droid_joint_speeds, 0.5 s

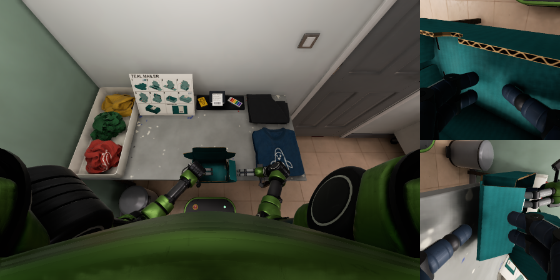R joints 32 -13 79 25 -71 -135, 320 -189 67, 6 88 -47, -18 47 86, 40, tips 0 -30 146, 12 28 146, -12 28 146. L joints -37 -14 84 -15 -69 -44, 332 17 32, 19 -50 -85, 5 87 -50, 26, tips 0 22 145, 12 -21 147, -12 -21 147. Torso joints 838. Base. Head 0 65. Camera 93 -1 1021, 43 0 -91, 0 -100 0

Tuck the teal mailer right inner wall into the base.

[0.01, -0.02, 0.01, 0.01, 0.03, 0.00, 0.68, 0.000, 0.000, 0.000, 0.000, 0.000, 0.000, 0.000, 0.000, 0.000, -0.01, 0.01, -0.02, -0.03, -0.01, 0.00, 0.78, 0.000, 0.006, 0.002, 0.000, 0.000, 0.000, 0.000, 0.000, 0.000, -0.001, 0.000, 0.000, 0.000, 0.00, 0.00]
